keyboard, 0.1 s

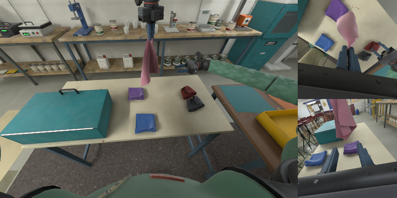R 203 408 647, -99 11 -11, -11 0 99, 44. L 10 190 598, 0 100 0, 86 0 52, 4. Base. Head -5 48. Camera 626, 0 75 66, 100 0 0

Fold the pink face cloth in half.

R> a1 f1 j1 x2 L> d1 q3 x4
